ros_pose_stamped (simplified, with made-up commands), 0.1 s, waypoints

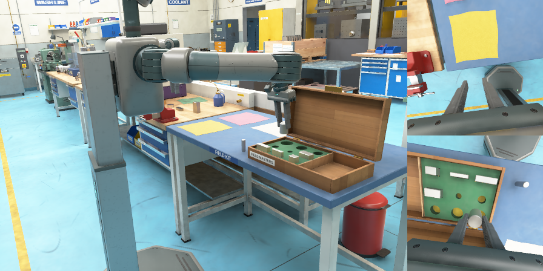R 648 -191 143, 14 2 -99, -15 99 -1, 37. L 360 440 247, 0 0 -100, 15 -99 0, 41. Base. Camera -264 -1387 566, 38 88 -30, 91 -41 -5
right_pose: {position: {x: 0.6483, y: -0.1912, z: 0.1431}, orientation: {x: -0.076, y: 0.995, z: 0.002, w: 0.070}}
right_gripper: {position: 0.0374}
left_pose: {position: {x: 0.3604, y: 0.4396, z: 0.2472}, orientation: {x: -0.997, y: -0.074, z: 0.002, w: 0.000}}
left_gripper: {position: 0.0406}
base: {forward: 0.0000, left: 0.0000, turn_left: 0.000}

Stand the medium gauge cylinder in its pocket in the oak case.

right_pose: {position: {x: 0.6711, y: -0.2517, z: 0.1444}, orientation: {x: -0.080, y: 0.994, z: 0.003, w: 0.070}}
right_gripper: {position: 0.0001}
left_pose: {position: {x: 0.3603, y: 0.4396, z: 0.2478}, orientation: {x: -0.997, y: -0.078, z: 0.002, w: -0.001}}
